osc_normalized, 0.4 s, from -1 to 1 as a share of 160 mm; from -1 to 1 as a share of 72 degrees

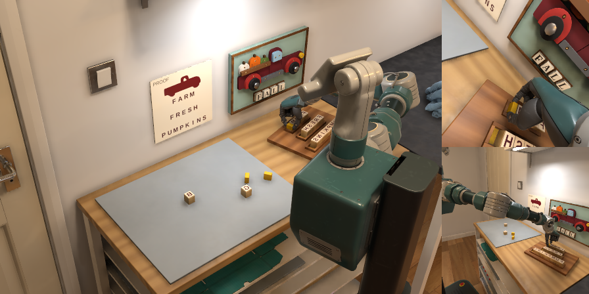R 509 -574 45, -1 -1 -100, 100 -2 -1, 13, tips 15 27 124, 15 63 125, 7 45 63, -10 43 56, -22 41 51. Base. Camera -325 937 1220, 48 -64 -60, -80 -61 0

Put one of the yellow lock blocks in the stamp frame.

[0.000, 0.000, 0.000, 0.000, 0.000, 0.000, 0.61, -0.001, -0.049, 0.001, -0.001, 0.047, 0.002, 0.000, -0.003, 0.010, 0.000, -0.007, 0.007, -0.001, -0.003, 0.006, 0.000, 0.000, 0.000]
